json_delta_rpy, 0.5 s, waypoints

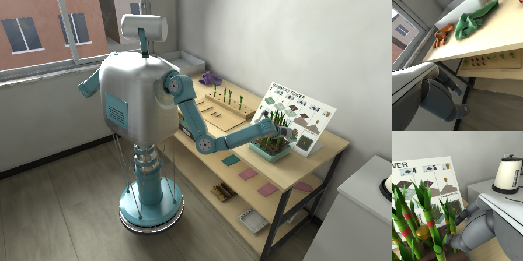R 352 -673 154, 61 35 -72, 51 -86 2, 12, tips 16 28 125, 16 66 126, 6 44 69. L 325 500 58, 0 0 -100, -82 -57 0, 12, tips 15 -27 124, 15 -67 125, 6 -43 74. Base. Camera -726 -954 879, 65 50 -57, 62 -78 2

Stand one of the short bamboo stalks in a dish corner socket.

{"right": {"position": {"x": -14.1, "y": -8.2, "z": 14.6}, "thumb": {"thumb_x": 0.1, "thumb_y": -0.4, "thumb_z": 0.0}, "index": {"index_x": -0.1, "index_y": -0.1, "index_z": -0.1}, "middle": {"middle_x": 0.0, "middle_y": -0.1, "middle_z": 3.3}}, "left": {"thumb": {"thumb_x": 0.1, "thumb_y": -0.2, "thumb_z": 0.0}, "index": {"index_x": -0.1, "index_y": 1.2, "index_z": 0.0}, "middle": {"middle_x": -0.1, "middle_y": -0.1, "middle_z": 0.3}}, "base": {"forward": 0.0, "left": -0.1, "turn_left": 0.0}}
